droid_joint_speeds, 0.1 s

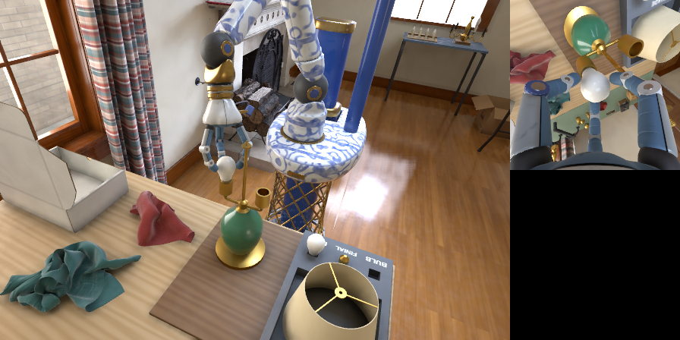R joints 61 16 47 113 9 44 -63, 498 -80 289, 28 24 -93, 71 60 37, 50, tips 0 -34 146, 29 16 147, -28 16 146. Torso joints 553. Base. Camera 1039 202 704, -76 -29 -58, -40 91 7

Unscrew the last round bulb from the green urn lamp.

[0.00, 0.00, 0.00, 0.00, 0.00, 0.00, 0.00, 0.67, 0.000, 0.013, 0.001, -0.027, -0.002, 0.001, 0.022, -0.010, 0.000, 0.000, 0.000, 0.000, 0.00]
